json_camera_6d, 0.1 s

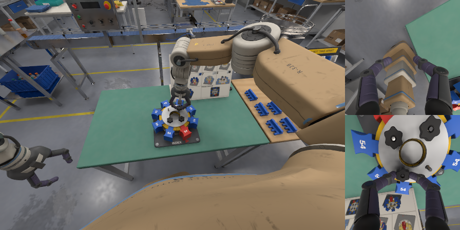R 39 -44 648, 0 58 81, -99 -10 8, 24, tips 0 -20 145, 0 21 145. L -411 202 426, 0 58 82, 29 -78 55, 47, tips 0 32 146, 0 -32 146. Base. Head -17 54. Camera 617, 0 -58 -82
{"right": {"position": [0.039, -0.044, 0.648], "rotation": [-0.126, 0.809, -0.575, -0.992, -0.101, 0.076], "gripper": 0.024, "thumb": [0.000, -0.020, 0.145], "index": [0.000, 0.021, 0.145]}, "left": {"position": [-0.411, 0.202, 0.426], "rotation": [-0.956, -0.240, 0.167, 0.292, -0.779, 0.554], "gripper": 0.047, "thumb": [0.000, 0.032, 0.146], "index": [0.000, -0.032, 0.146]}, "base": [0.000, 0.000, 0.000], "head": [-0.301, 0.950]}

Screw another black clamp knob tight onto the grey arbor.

{"right": {"position": [0.038, -0.044, 0.647], "rotation": [-0.556, 0.675, -0.485, -0.831, -0.455, 0.319], "gripper": 0.010, "thumb": [0.000, 0.012, 0.128], "index": [0.000, -0.024, 0.117]}, "left": {"position": [-0.411, 0.201, 0.426], "rotation": [-0.956, -0.242, 0.165, 0.292, -0.780, 0.554], "gripper": 0.048, "thumb": [0.000, 0.032, 0.146], "index": [0.000, -0.032, 0.146]}, "base": [0.000, 0.000, 0.000], "head": [-0.299, 0.950]}
